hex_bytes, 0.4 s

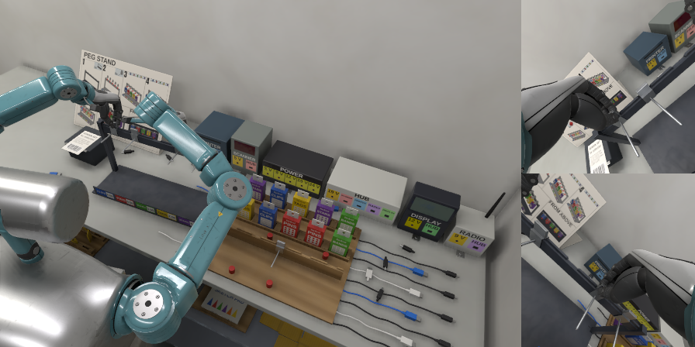R -218 713 857, 3 100 4, 28 -4 96, 1, tips 15 38 124, 21 55 125, 4 54 125. L -431 712 939, 0 100 2, -41 2 -91, 1, tips 16 -38 124, 22 -54 125, 5 -54 126. Base. Camera 948, 3 70 72, 100 -5 0

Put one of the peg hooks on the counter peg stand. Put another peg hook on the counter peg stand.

80180180B8128097FFFFF8008008008008008008008008008047FE8187EF7FC800FFF800800800800800800800800800800800800
